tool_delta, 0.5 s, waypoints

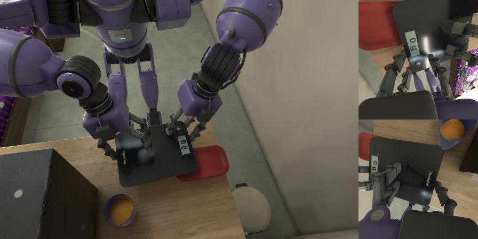R -108 547 246, 31 93 -21, -94 27 -23, 97. L 32 545 315, -30 95 -13, -92 -32 -24, 57. Camera 664, 4 84 54, 100 -5 0

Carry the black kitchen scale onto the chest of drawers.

R499572498502499496498 L491572542497501498498
